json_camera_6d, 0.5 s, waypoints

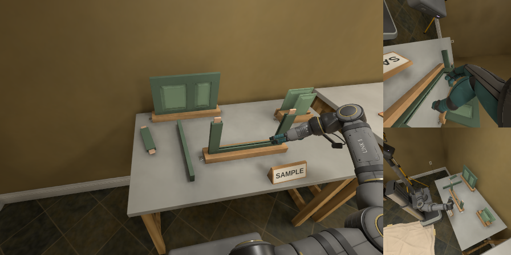R 346 47 683, -16 26 95, -96 16 -21, 57, tips 13 5 104, 18 74 105, 3 74 105. Base. Camera 661, 0 -74 -67
{"arm": {"position": [0.346, 0.047, 0.683], "rotation": [0.205, 0.953, -0.223, -0.965, 0.159, -0.209], "gripper": 0.057, "thumb": [0.013, 0.005, 0.104], "index": [0.018, 0.074, 0.105], "middle": [0.003, 0.074, 0.105]}, "base": [0.000, 0.000, 0.000]}

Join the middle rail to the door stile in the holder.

{"arm": {"position": [0.314, 0.019, 0.649], "rotation": [0.216, 0.954, -0.209, -0.962, 0.170, -0.215], "gripper": 0.062, "thumb": [0.013, 0.002, 0.104], "index": [0.018, 0.076, 0.105], "middle": [0.003, 0.076, 0.105]}, "base": [0.000, 0.000, 0.000]}
